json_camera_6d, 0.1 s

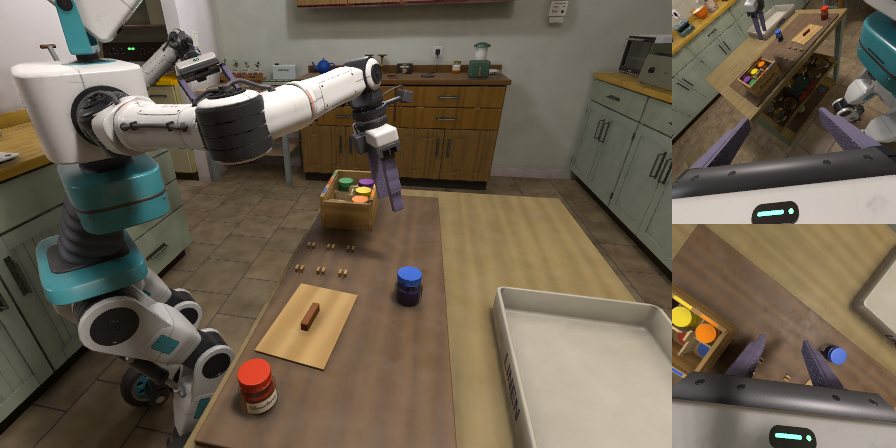R 117 -56 798, 27 84 48, 27 41 -87, 68. L -368 -395 1168, 57 81 -16, -79 48 -38, 128. Base. Camera 503, -2 -88 -48
{"right": {"position": [0.117, -0.056, 0.798], "rotation": [0.922, -0.370, 0.118, 0.275, 0.406, -0.872], "gripper": 0.068}, "left": {"position": [-0.368, -0.395, 1.168], "rotation": [0.230, -0.337, -0.913, -0.791, 0.481, -0.377], "gripper": 0.128}, "base": [0.000, 0.000, 0.000]}

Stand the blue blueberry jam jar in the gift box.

{"right": {"position": [0.127, -0.023, 0.754], "rotation": [0.906, -0.343, 0.248, 0.377, 0.391, -0.839], "gripper": 0.068}, "left": {"position": [-0.368, -0.395, 1.168], "rotation": [0.231, -0.336, -0.913, -0.791, 0.481, -0.377], "gripper": 0.128}, "base": [0.000, 0.000, 0.000]}
